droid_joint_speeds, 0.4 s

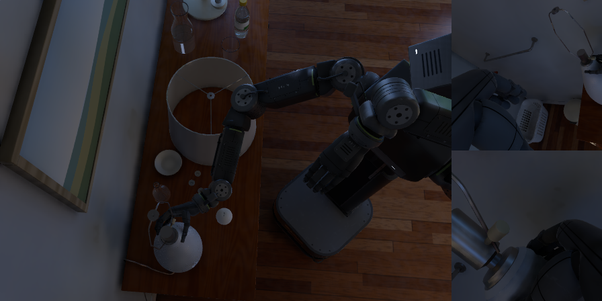R joints 56 39 -74 75 142 42 19, 736 -226 347, 85 53 0, 53 -85 0, 62, tips 13 0 105, 17 73 106, 3 77 105, -11 79 102, -23 79 90. L joints 169 1 -123 72 -39 81 -127, 409 -44 761, 0 0 -100, -100 0 0, 81, tips 13 10 103, 18 -89 104, 3 -89 105, -11 -90 102, -24 -88 86. Torso joints 946. Camera 743 23 1554, -24 -27 -93, -76 65 1

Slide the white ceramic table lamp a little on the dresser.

[-0.05, 0.12, 0.03, 0.07, -0.15, -0.19, 0.19, 0.41, 0.000, 0.000, 0.000, 0.000, 0.000, 0.000, 0.000, 0.000, 0.000, 0.002, 0.002, -0.001, -0.002, -0.004, 0.000, 0.01, 0.00, 0.00, 0.01, 0.00, 0.00, 0.01, 0.00, 0.000, 0.000, 0.000, 0.000, 0.000, 0.000, 0.000, 0.000, 0.000, 0.000, 0.000, 0.000, 0.000, 0.000, 0.000, 0.000]
